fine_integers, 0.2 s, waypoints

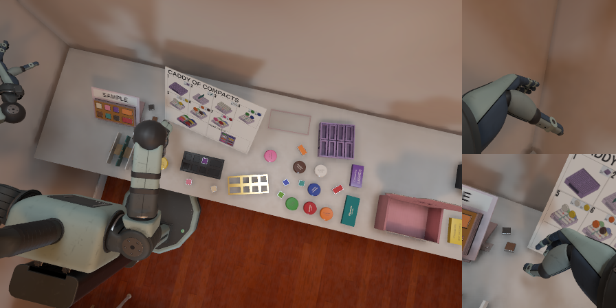R 456 -73 79, 10 44 -89, 95 -32 -5, 22, tips 12 15 105, 13 64 106, 5 37 62, -9 34 55. L 545 344 396, 93 -20 -31, -32 -86 -40, 81, tips 13 10 103, 18 -89 104, 3 -89 105, -11 -90 102. Base. Camera 273 -441 1239, 12 3 -99, 22 -97 -1
45598,-7283,7907,-22719,-16202,-4995,2240,1235,1525,10459,1268,6367,10555,528,3682,6222,-853,3406,5508,54507,34416,39621,-23211,7790,-17584,8060,1261,1027,10332,1775,-8899,10427,334,-8948,10526,-1056,-9014,10208,0,0,0

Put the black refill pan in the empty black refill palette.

46739,-4442,8253,-21069,-17884,-4827,2294,1241,1476,10459,1267,6379,10554,526,3694,6177,-851,3406,5517,54515,34431,39615,-23218,7802,-17558,8060,1259,1026,10333,1776,-8897,10428,334,-8946,10527,-1057,-9014,10208,16,1,1
